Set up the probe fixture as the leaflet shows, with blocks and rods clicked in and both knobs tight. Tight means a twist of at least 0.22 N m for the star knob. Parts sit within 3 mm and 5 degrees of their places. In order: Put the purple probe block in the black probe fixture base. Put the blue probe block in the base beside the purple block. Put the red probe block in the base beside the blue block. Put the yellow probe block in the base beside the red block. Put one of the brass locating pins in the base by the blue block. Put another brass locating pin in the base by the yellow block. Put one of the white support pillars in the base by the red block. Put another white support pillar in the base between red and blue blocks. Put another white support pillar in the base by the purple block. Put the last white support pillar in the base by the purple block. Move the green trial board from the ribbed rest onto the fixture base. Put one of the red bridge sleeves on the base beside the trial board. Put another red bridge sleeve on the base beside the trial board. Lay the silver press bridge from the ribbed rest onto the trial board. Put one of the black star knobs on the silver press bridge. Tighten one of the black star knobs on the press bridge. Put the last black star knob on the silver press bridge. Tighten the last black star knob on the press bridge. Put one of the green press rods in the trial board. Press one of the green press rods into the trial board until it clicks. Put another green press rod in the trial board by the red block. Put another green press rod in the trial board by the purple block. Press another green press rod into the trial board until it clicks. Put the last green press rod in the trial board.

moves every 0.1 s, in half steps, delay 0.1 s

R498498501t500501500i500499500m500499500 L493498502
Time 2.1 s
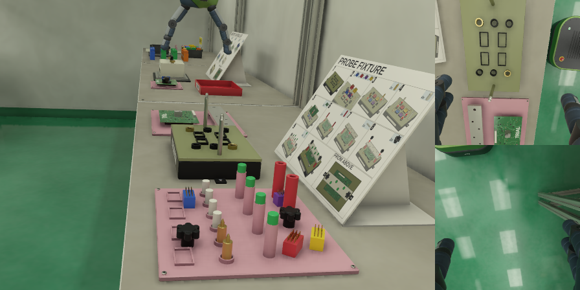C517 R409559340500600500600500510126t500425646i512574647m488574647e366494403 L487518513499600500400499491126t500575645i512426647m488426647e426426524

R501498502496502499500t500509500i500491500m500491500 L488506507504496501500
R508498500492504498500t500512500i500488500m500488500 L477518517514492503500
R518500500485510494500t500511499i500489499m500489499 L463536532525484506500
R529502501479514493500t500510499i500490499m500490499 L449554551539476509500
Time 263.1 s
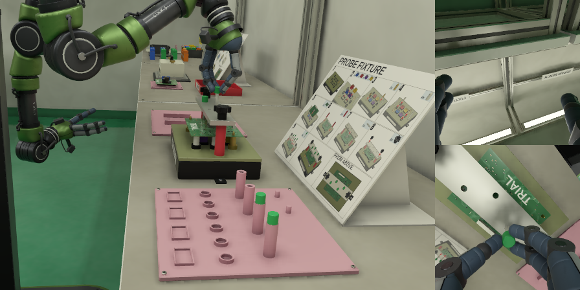C517 R501543512495600501414495551006t500487645i512510647m488509646e424524477 L400590613586469541453487587126t500575645i512426647m488426647e366523574

R499536498
R498520500
hold
R498502500
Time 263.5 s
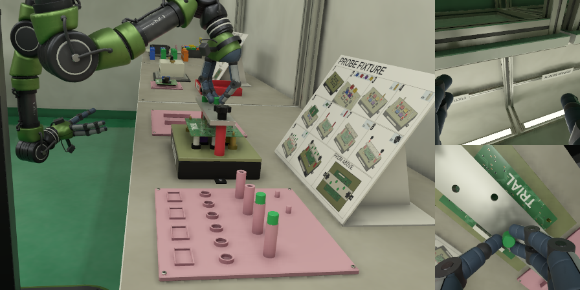C517 R501547512495600501414495551006t500486645i512510647m488510646e423524476 L400590613586469541453487587126t500575645i512426647m488426647e366523574

hold
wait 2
Rt500502499i500498499m500499499
Rt500501500i500499500m500499500
Rt500498500i500502500m500502500
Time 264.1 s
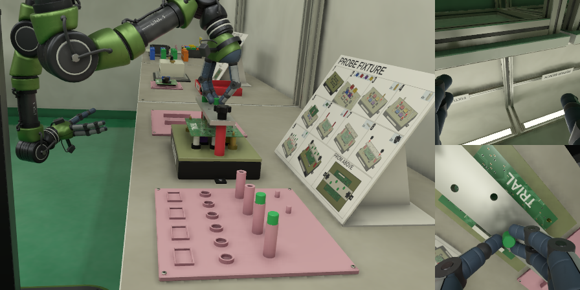C517 R501547512495600501414495551007t500486645i512510647m488510646e423524476 L400590613586469541453487587126t500575645i512426647m488426647e366523574

Rt500497500i500503500m500503500
Rt500497500i500503500m500504500
hold
Rt500500499i500502500
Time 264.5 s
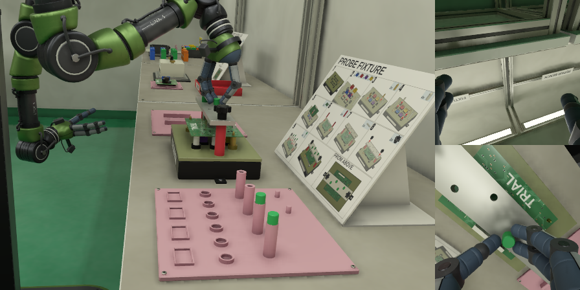C517 R501547512495600501414495551014t500483645i512514647m488514646e423524476 L400590613586469541453487587126t500575645i512426647m488426647e366523574

Rt500501500i500503499m500501500
R498494500500500498500m500501500
R496486501500500492500
R496480501498500489500
R495478503
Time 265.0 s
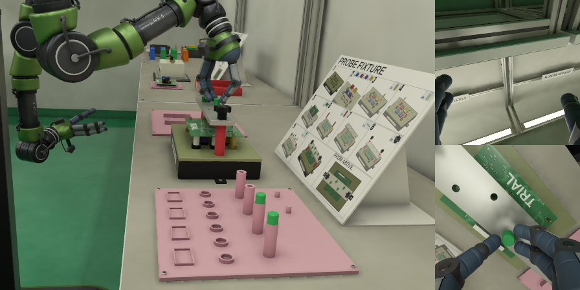C517 R501546512498600501414498551014t500484646i512516646m488515646e422524476 L400590613586469541453486587126t500575645i512426647m488426647e366523574

R496482501i500499500
hold
R498494500
hold
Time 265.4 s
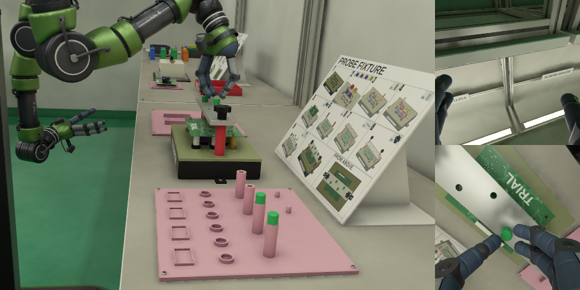C517 R501544513500600500414500551014t500484646i512515646m488515646e422524476 L400590613586469541453487587126t500575645i512426647m488426647e366523574

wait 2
Rt500504500i500496500m500496500
Rt500505500
Rt500505500i500495500m500496500
Rt500505500i500495500m500495500
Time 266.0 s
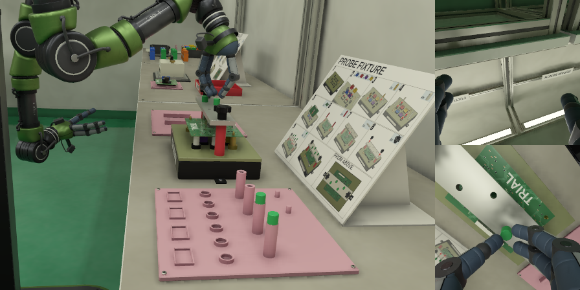C517 R501543513500600500414500551007t500488646i512512646m488512646e422524476 L400590613586469541453487587126t500575645i512426647m488426647e366523574

Rt500505500i500495500m500495500
Rt500505500i500495500m500495500
R499500498i500495500m500495500
R499508498t500504498i500498499m500498499
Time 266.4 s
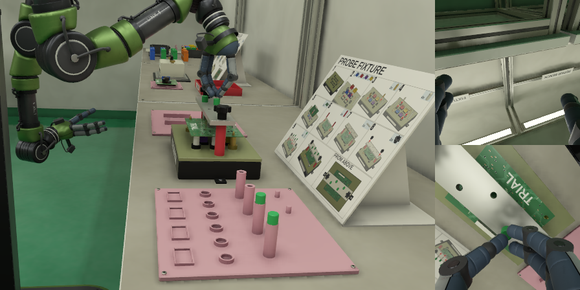C517 R501543513500600500414500551000t500493646i512507647m488507647e422524476 L400590613586469541453487587126t500575645i512426647m488426647e366523574

R499516498t500506497i500496498m500496498
R498522500i500496498m500496498
R498526500
R496526499
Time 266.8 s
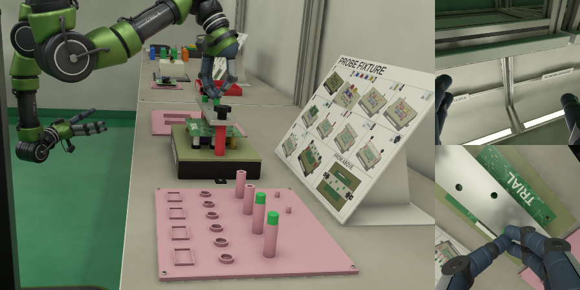C517 R501545512500600500414500551000t500496644i512505646m488505646e421524476 L400590613586469541453487587126t500575645i512426647m488426647e366523574

hold
hold
R498522500
R498508500
R498494500
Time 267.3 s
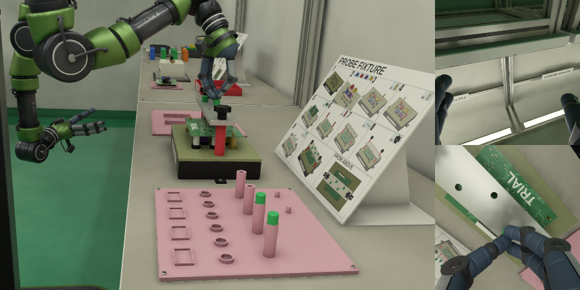C517 R501545512501600500414501551000t500496644i512505646m488505646e421524476 L400590613586469541453487587126t500575645i512426647m488426647e367523574

R496492499
hold
Rm500497499
hold
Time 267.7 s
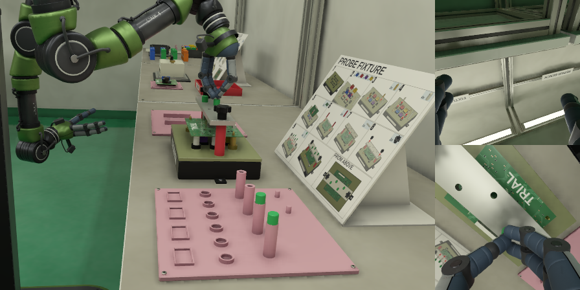C517 R501544513500600500414500551000t500496644i512504646m488505646e422524476 L400590613586469541453486587126t500575645i512426647m488426647e366523574

hold
hold
R504490482t500502499i500498499m500498499
R507482463500502500500t500496500i500504500m500504500
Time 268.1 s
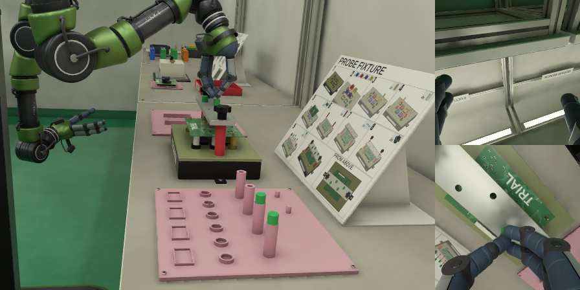C517 R500544512500600500414500551000t500496644i512504646m488505646e422524476 L400590613586469541453487587126t500575645i512426647m488426647e366523574

R512476433500504500500t500488501i500511501m500511501
R514476407500506500500t500486501i500512501m500512501
R519476385500506500500
R520480373500508500500i500505500
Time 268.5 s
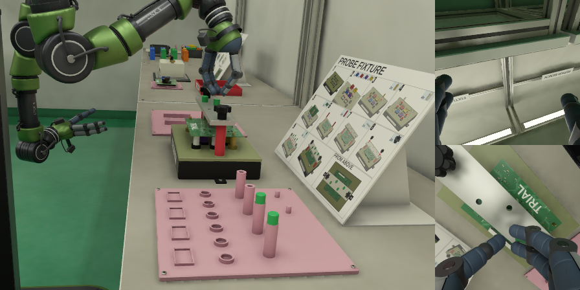C517 R503540501500600500415499553013t500484645i512514647m488514647e421525473 L400590613586469541453487587126t500575645i512426647m488426647e366523574

R521482369500510500500
R522486367500510500500
R522494367500510500500
R522504367500512500500
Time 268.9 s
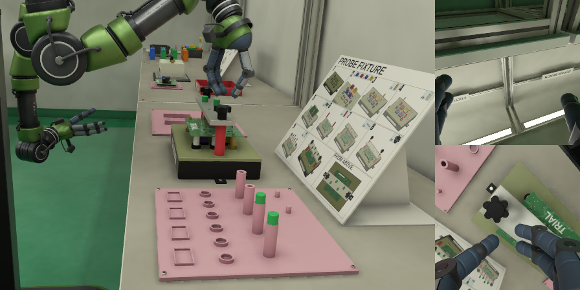C517 R507537479499600501418499557019t500481645i512517646m488517647e421525469 L400590613586469541453486587126t500575645i512426647m488426647e366523574

R523518370498512500500
R523530372498512500500
R522538374498512500500
R520542373500512500500
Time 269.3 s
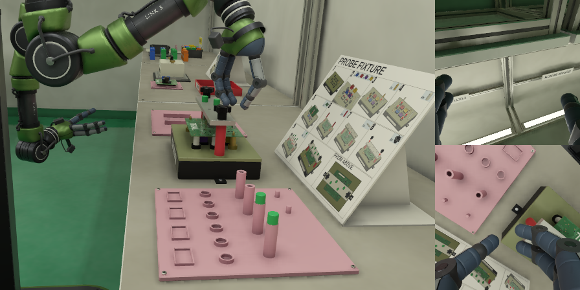C517 R511541457499600502422498563019t500481645i512518646m488517647e422525465 L400590612586469541453486587126t500575645i512426647m488426647e366523574

R520542373500510500500
R522542374500510500500
R522542376498510500500
R521542378498510500500
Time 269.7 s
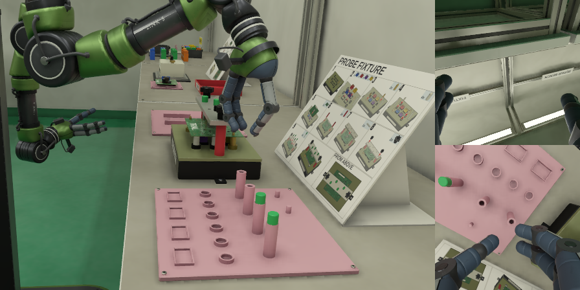C517 R516549432498600502427497568019t500481645i512518646m488517647e426524461 L400590612586469541453486587126t500575645i512426647m488426647e366523574

R520540381498508500500
R518536391498506500500
R515528411
R509520436498504500500
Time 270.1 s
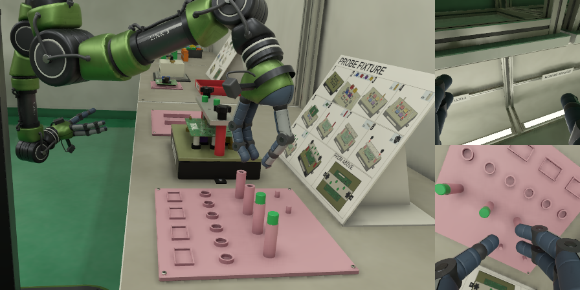C517 R519555413498600502430497571019t500481645i512518646m488517647e431522455 L400590612586469541453486587126t500575645i512426647m488426647e366523574

R505512464
hold
hold
hold
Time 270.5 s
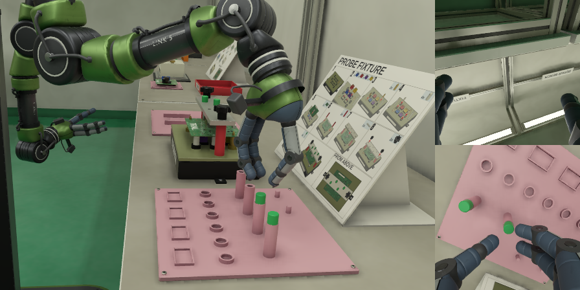C517 R520557409498600502431497572019t500481645i512518646m488517647e432522454 L400590612586469541453486587126t500575645i512426647m488426647e366523574

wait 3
R500498502
hold
hold
R498498501
hold
hold
R498510501
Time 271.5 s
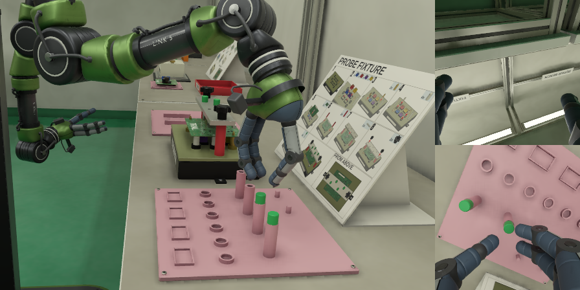C517 R520557409498600502431498572019t500481645i512518646m488517647e432522454 L400590612586469541453486587126t500575645i512426647m488426647e366523574

R496520501502498499500
R496532501
R496536499
R498534500
